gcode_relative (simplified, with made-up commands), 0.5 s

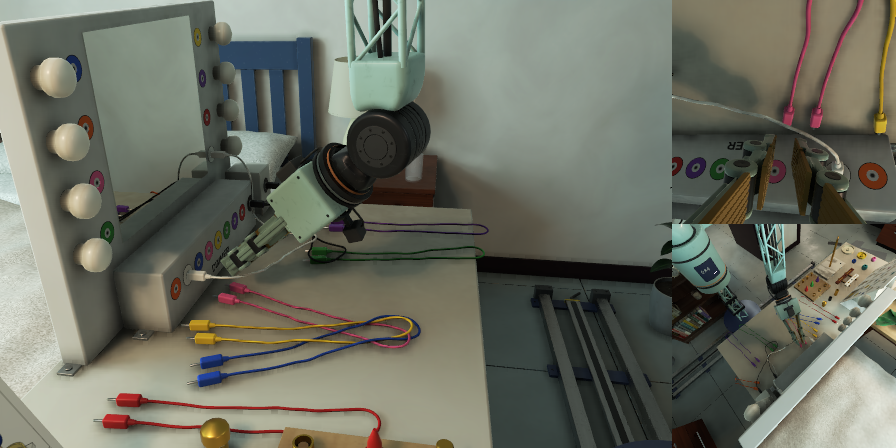R 882 110 68, 71 -23 -67, 30 95 -1, 21. Camera 585 869 479, 17 -90 -41, -98 -17 -2

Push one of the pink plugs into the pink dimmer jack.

G91 G1 X-3.5 Y1.2 Z-32.9 A0.0 B0.0 C0.0 S20.5
